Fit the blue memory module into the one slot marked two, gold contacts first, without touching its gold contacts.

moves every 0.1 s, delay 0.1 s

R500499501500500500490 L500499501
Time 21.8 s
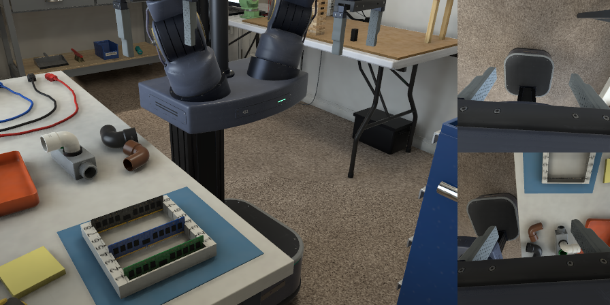C528 R470547430500600500424500436110e445478504 L566558476500600500424500435110e567483552

R500502498500504500500
R500505492500510500480
R500510485500515500500 L500500502
R500514480500518500470
R499516478499519500500
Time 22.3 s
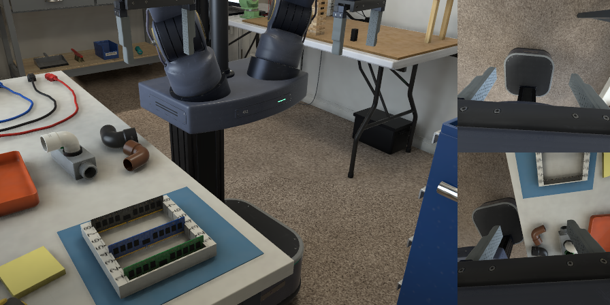C528 R470550425500600501414500449090e446478500 L566558476500600500424500435110e567483552

R499516478499520500488
R500517478500520500500
R500518479500519500490
R500519480499518500500
R500520481499519500490
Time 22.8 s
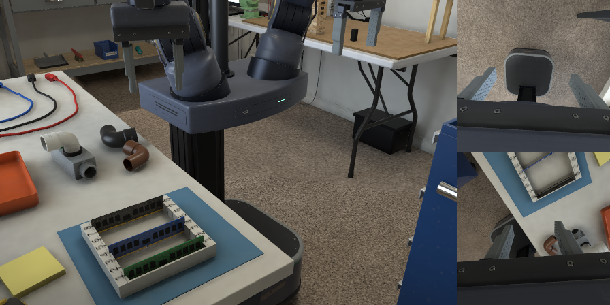C528 R470560413500600501402500482061e448482487 L566558475500600500424500435110e567482553

R500521482499519500500
R500522483500519500490
R500522483500519500500
R500522484499519500490
R500523486499519500500
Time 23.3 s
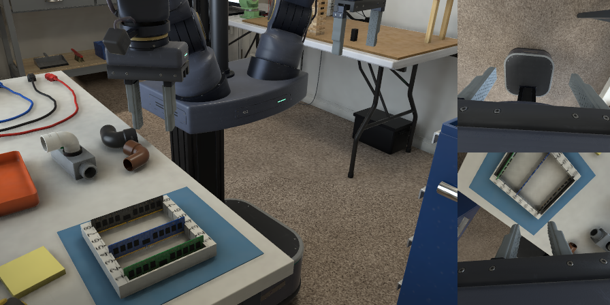C528 R470572402500600501402500518034e452487475 L566558476500600500424500435110e567482553

R500524487499519500490
R500524487499519500500
R499525488500519500490
R500526489500519500500
R500525491499519500500
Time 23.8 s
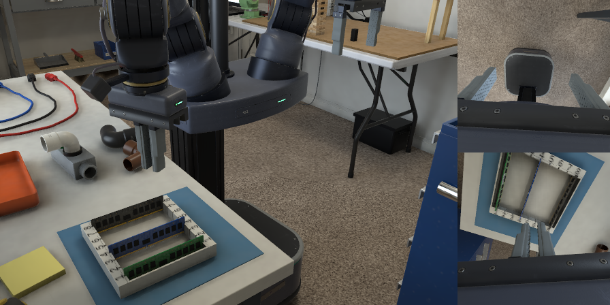C528 R469586395500600501414500551011e455493466 L566558476500600500424500435110e567482553

R500526492499519500500
R500527492500519500500
R500523494500518500500
R500518496499516500500
R500510499499511500500
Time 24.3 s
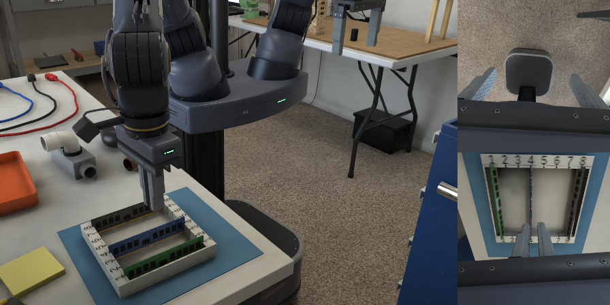C528 R469600390500600500437500578011e459501457 L566558475500600500424500435110e567482553

R500503501500505500500
R500499501
hold
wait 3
R500498502
R500497502
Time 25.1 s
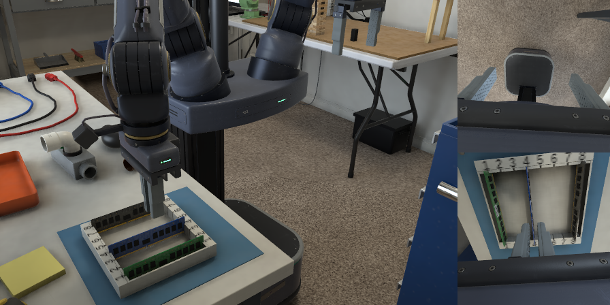C528 R469602390500600500443500582011e460502456 L566558476500600500424500435110e567482553

R500498502
hold
hold
R497509497
R494519493
R493522493500501500500
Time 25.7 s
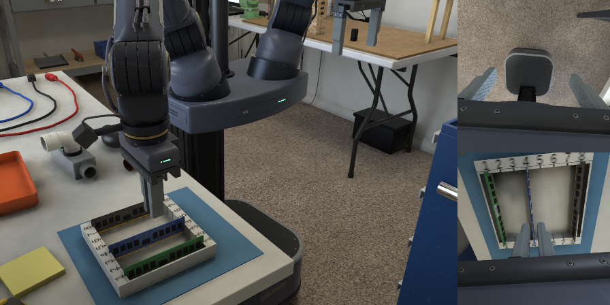C528 R469603389500600500443500582011e460503455 L566558476500600500424500435110e567482553

R496518497
R498514500
R500510501
R500505501
hold
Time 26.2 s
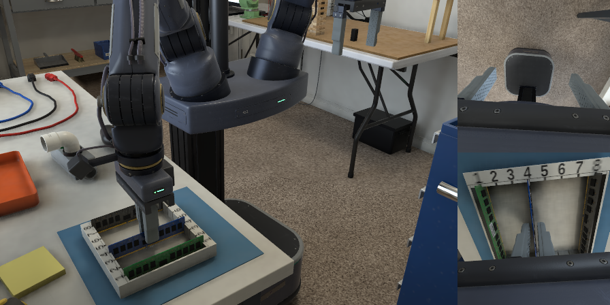C528 R467613387500600500443500582011e460508451 L566558476500600500424500435110e567482553

hold
R500498501499500500489
hold
hold
hold
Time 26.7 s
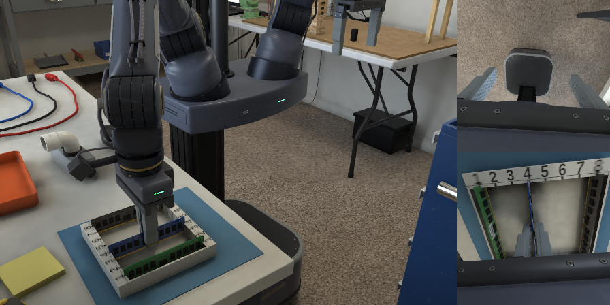C528 R467613387500600500443500582003e460508451 L566558476500600500424500435110e567482553

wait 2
R501494502
R501489502e497497503
R500483501e496495504
R501482499
R507484491
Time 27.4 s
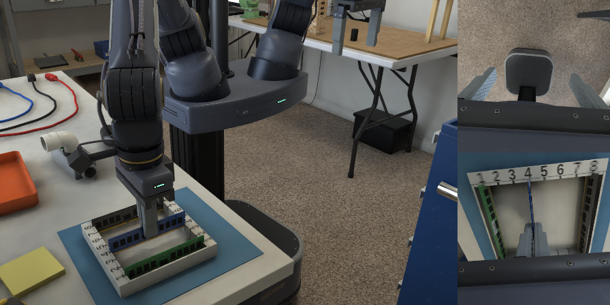C528 R467609387500600500443500582002e459507452 L566558476500600500424500435110e567483553

R514490483
R514501482501499501500
R510508486
R505507493
R502502499
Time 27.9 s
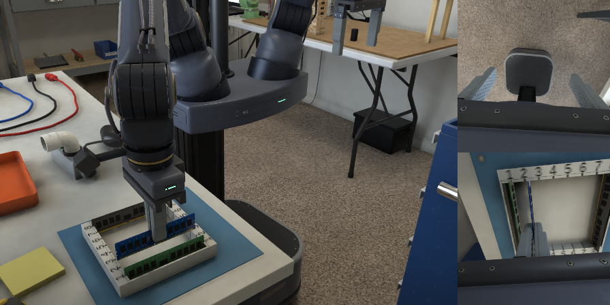C528 R472607380499600501443499582002e463512448 L566558475500600500424500435110e567482553

hold
hold
R501499501499500499500
R501500501
R500501501
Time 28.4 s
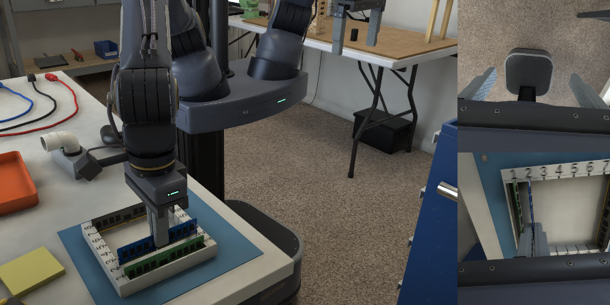C528 R473608379500600500443500582002e463512448 L566558476500600500424500435110e567482553

R500501501500501500500
R500501501
hold
R500501501
R500502501
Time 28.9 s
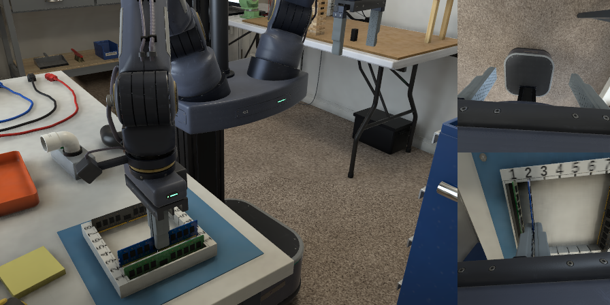C528 R473609379500600500443500582002e463513448 L566558476500600500424500435110e567482553

hold
hold
hold
R500503501
R500508501
R500509502
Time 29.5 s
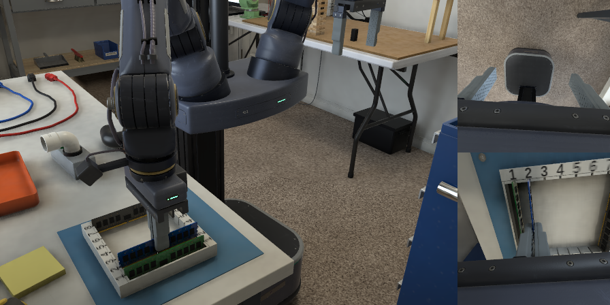C528 R473610379500600500443500582002e463513447 L566558476500600500424500435110e567482553

R500506502
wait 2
R500501501
hold
R500501501500500500510
R500501501500500500508
hold
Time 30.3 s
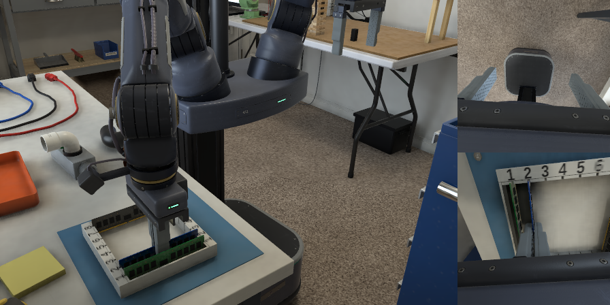C528 R473613379500600500443500582002e463515446 L566558476500600500424500435110e567482553

hold
hold
R500498502
R500496502
R501488502
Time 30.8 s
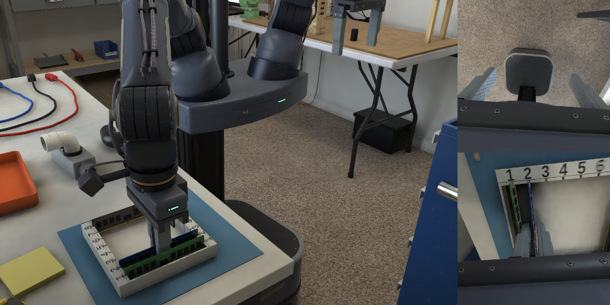C528 R473614379500600500443500582010e463515446 L566558476500600500424500435110e567482553

R503477503
R507466506
R510461509
R512463509
R512472509
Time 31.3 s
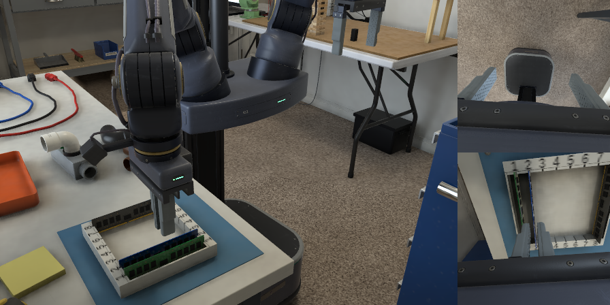C528 R475601381500600500443500582010e464508451 L566558476500600500424500435110e567482553

R507484506
R502494503
hold
hold
hold
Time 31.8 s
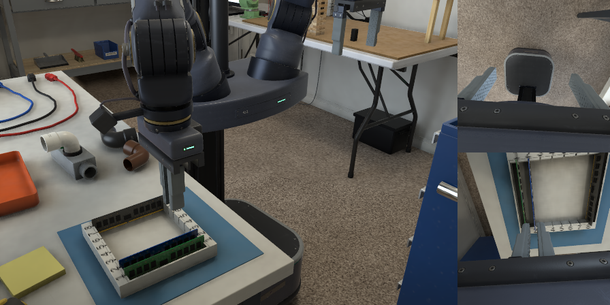C528 R478593383500600500443500582010e464504454 L566558476500600500424500435110e567482553

hold
hold
hold
hold
hold
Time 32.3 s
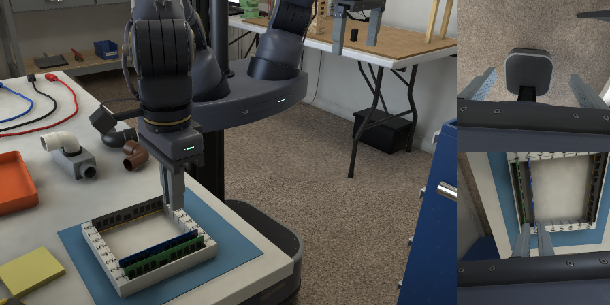C528 R478593383500600500443500582010e464504454 L566558476500600500424500435110e567482553

done
